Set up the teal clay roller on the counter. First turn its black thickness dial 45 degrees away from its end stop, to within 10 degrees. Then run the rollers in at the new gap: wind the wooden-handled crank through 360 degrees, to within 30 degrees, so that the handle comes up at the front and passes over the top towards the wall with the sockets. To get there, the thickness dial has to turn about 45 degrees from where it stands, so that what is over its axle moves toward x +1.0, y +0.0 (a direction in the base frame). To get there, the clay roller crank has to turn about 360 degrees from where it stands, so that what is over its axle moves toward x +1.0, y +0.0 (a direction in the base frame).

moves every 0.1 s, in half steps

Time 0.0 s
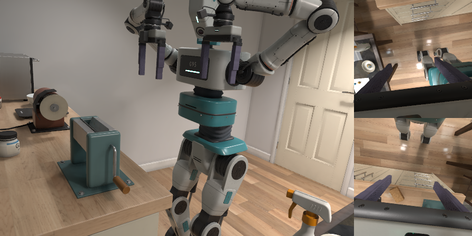C514 R475528510500600500558500418128e448473580 L536523475500600500442500582128e610466465

R500500500500500500460 L500500500500500500464
R492506491492506498460 L493504489501492503500
R481514479480514491460 L481508473502478507500
R467526464473520487500 L463516452501468509500
R453534451471522486472 L449524429501466511500
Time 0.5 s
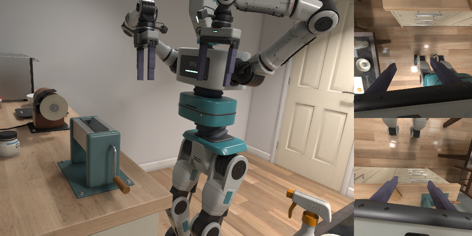C514 R472531506505599487550487414090e443476584 L532525469496600501431496572103e609467463

R445540442470522488500 L441530416501466511500
R443542442470522488500 L440532412501466511500
R444542444470520488500e471542526 L441530414501466511500
R446540445470520488500 L443530417500466513500
R449536444470522488500 L445532417498466512500
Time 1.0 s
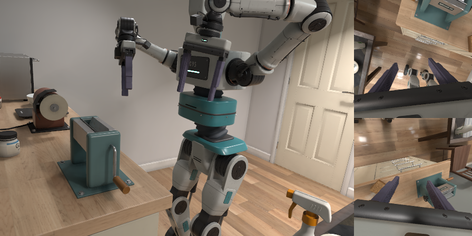C514 R455544489511589457527455415084e435488591 L515535444485599500411487544092e600467457

R451536444470522488500 L444532419498466512500
R453536445470522488500 L443530421501466511500e456498486
R454536445470522488500 L445530423501466511500e454498487
R454534445470522488500 L448530427500466513500
R458532447470522488500 L450532427500466513500
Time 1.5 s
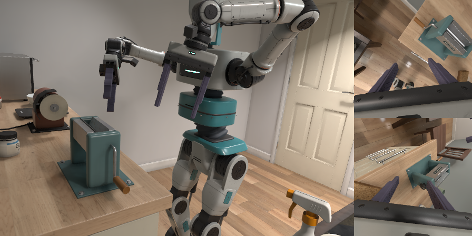C514 R443553474509573432503432427084e430502594 L501543423477597495404478514092e588468453

R461532445470522488500 L449532429500466513500
R463532444470522488500e496536492 L451534432500466513500e459522476
R467530445470522488500 L453534437500466513500e462528475
R470526444470522488500 L455536437501466511500e458524480
R478524445470522488500 L456538442501466511500e458526480
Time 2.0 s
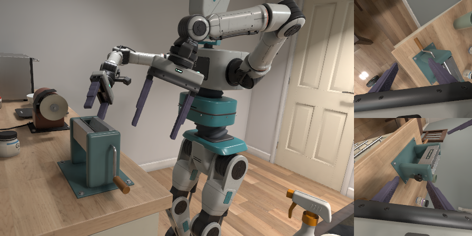C514 R434562459500551414482415450084e429513592 L488553405470595487407468482092e575473447

R480522443470520488500 L456542446500466513500e464532480
R486516445470520488500 L465542453500466513500e469526486
R487510454470522488500 L474536464500466513500
R487504469476518490500 L482528477501466511500
R489504482489510496500 L490522486501466511500e494506498
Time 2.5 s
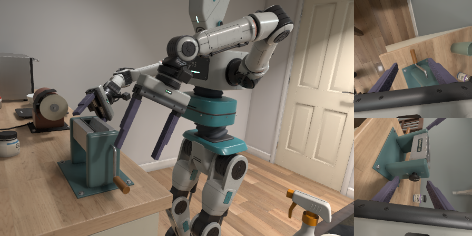C514 R431565448490531405467409474084e434540586 L481562395467592479419461456092e567478444

R496500486 L494512494501476509500e504508495
L499506497501490504500
hold
hold
R501502498500500500460
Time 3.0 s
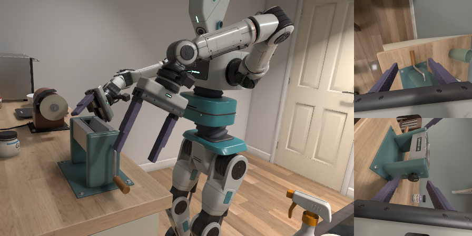C514 R430565446489529405466409476084e435542585 L480564394465591476426458448092e567479443

R501504484500500500460
R503506472500500500460
R501506477
R501502490500502500460
R501500498500500500460
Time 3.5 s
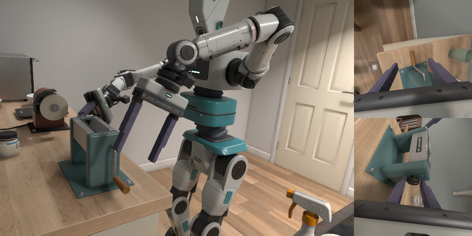C514 R431566441488529405466409476044e436543580 L480564394465591476426458448092e567479443

R500500500500500500460
R497500501500500500460
R500500500501500498462
R502502501504500493500
R502502501509500486500
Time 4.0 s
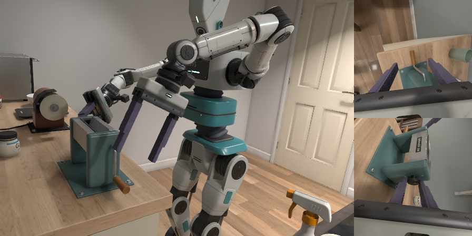C514 R431567441490532406463411474035e436541580 L480564394465591476426458448092e567479443

R504504501515500480500
R504504501519500473500
R502504501522500471500
R501504503521502473500
R499504502521502473500
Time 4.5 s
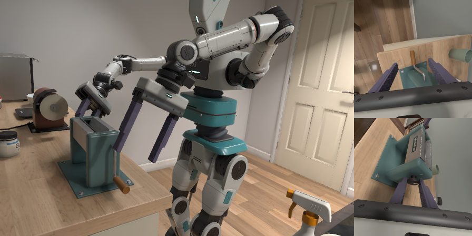C514 R431567442498547412445426461035e435523575 L480564394465591476426458448092e567479443

R500504500521500473500
R500502500519500473500
R500502500519500473500
R500502500521500473500
R502502501519500473500
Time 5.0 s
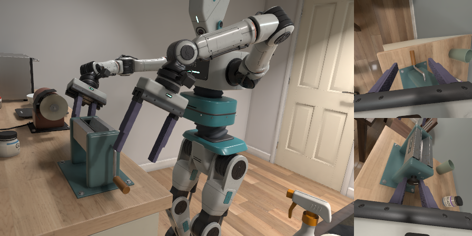C514 R431568442515563424427455448035e439524567 L480564394465591476426458448092e567479443

R502502501516500478500
R500502500511500485500
R500502500507500492500
hold
hold
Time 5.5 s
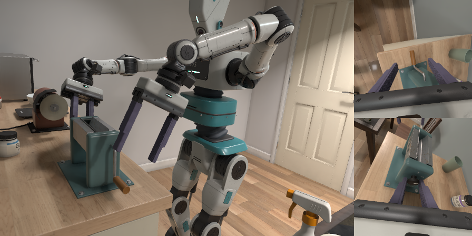C514 R432568442522566428423467445035e444523560 L480564394465591476426458448092e567479443

R500502500501500503533 L495512496500500500460
L492524493500500500460
L485540489500500500460
R498498499500500500500 L481552486500500500460
R497496501 L480558485
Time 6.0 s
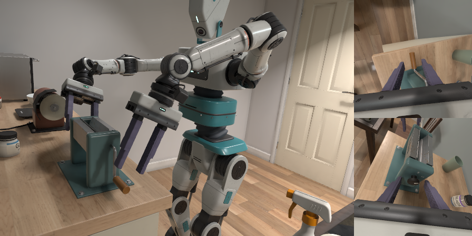C514 R432568442522567429423466445068e444523560 L477574392466591476426458448052e562484442

R498492508 L480556485
R495480523 L481548488
R487464540 L485538489
R482446557 L490528493
R481436567 L493520496
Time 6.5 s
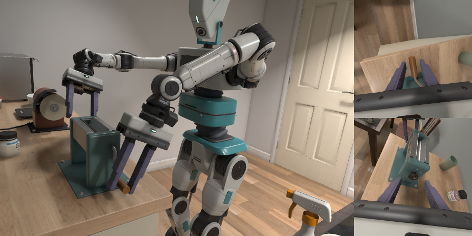C514 R428558452521567429423466446068e437519570 L473585389466591476426458448042e555492440

R484440564e468466566
R488454551e479472546 L500502500
R493476527e491486522
R498494508
hold
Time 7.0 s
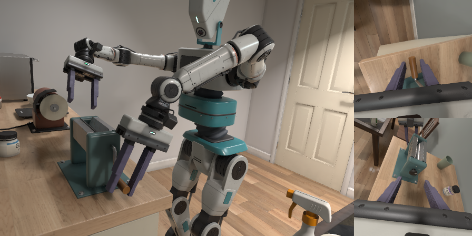C514 R426550461521567429423466445068e432514581 L473586389466591476426458448042e555493440

hold
L498502499500500500460
L497506497500500500460
L499506497500500500460
L502502501
L512500508500498500468
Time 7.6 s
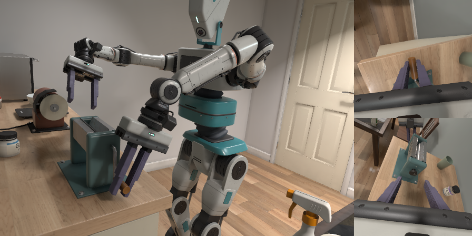C514 R426550461522567429423466445068e432514581 L472586388465591476426458448018e554493440

L526500519
L543494531500500500500
L553486538
L553474538
L548464534
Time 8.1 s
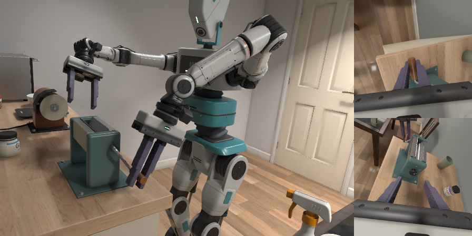C514 R426550461522567429423467445068e432514581 L482583395465590475426457448019e564484441

L538454527
L529444520500500500500
L519434512497500503500
L507426504493500508500
L493420496491500514500
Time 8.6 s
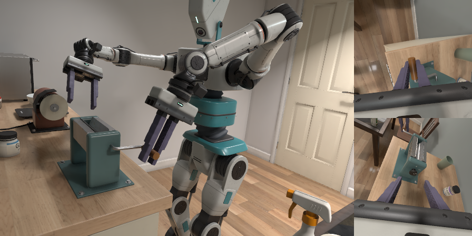C514 R426550461522567429423467445068e432514581 L487567399464589474427455448019e574476445

L480416485488500519500
L466420476487500521500
L455430469485500520500
L445444461485500520500
L438458457485500520500
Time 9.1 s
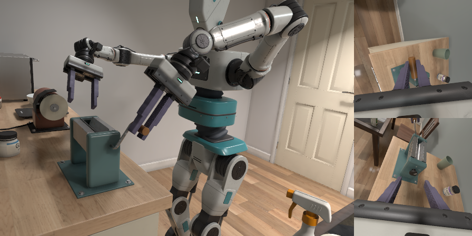C514 R426550461522567429423466445068e432514581 L481551394452581465434441453019e577473447

L433480453485500520500e472522483
L430498450485500520500
L432520451488502519500
L437538455491502514500
L445554461495500509500
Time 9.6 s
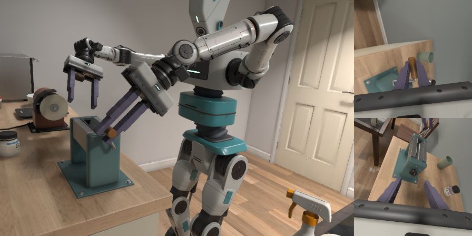C514 R426550461521567429423466445068e432513581 L463550382440568457445426461019e565480443

L455564469
L469570478
L483572486
L499574497504500495500
L512576508508500488500
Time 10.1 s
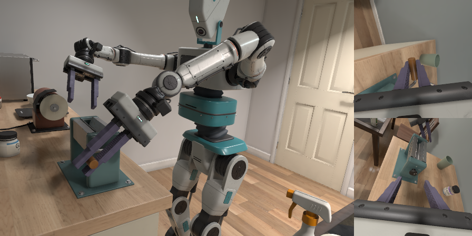C514 R426550461521567429423466445068e432513581 L455568376439566457446425461019e554492440

L527576519512500481500
L543570529516500476500
L554556536519500474500
L559542540519500474500
L557528539516500476500
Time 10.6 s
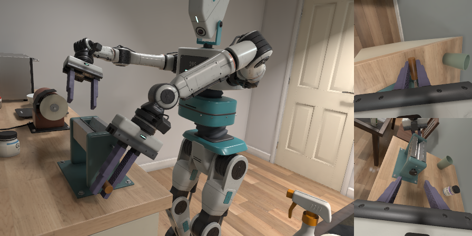C514 R426551461522567429423467445068e432513581 L463583381453581466434442453019e554497438

L552514535515500480500
L540506527511500485500
L529500520507500490500
hold
L509498505
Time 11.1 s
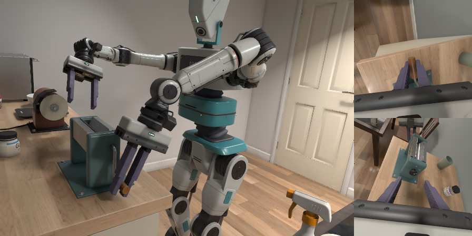C514 R426550461522567429423467445068e432513581 L472586388465590475426457448019e556495439

hold
hold
L506498502500500500523
hold
hold
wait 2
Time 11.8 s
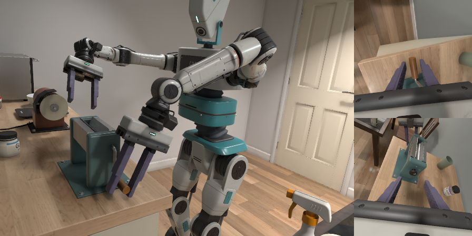C514 R426550461522567429423466445068e432513581 L473586388465591475426457448042e556495438

hold
L503494503
L510478507
L518456510
L527436513
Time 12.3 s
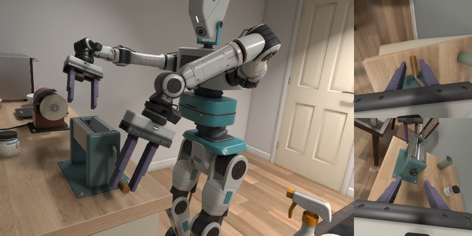C514 R426550461522567429423466445068e432513581 L474583389465590475426457448042e559491439

L534426513
L538422512e554468507
L539422508
L540424506
L537432503
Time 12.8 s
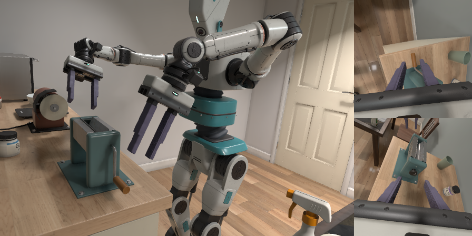C514 R426550461522567429423466445068e432514581 L485560392465590475426457448042e574482441

L531446502
L519468500
L506488500
hold
L500500500
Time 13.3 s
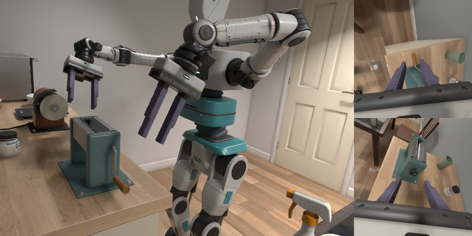C514 R426550461522567429423466445068e432514581 L489552393465590475426457448042e579480443

hold
hold
hold
hold
hold
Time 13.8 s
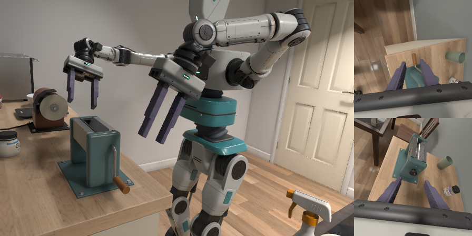C514 R426550461522567429423466445068e432513581 L489552393465591476426457448042e579480443

hold
hold
hold
hold
hold
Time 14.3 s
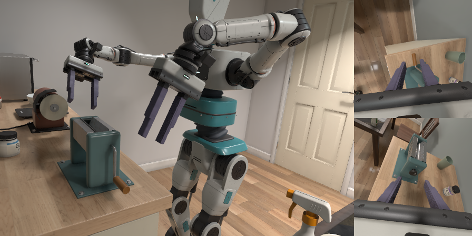C514 R426550461522567429423466445068e432513581 L489552393465591476426457448042e579480443

done
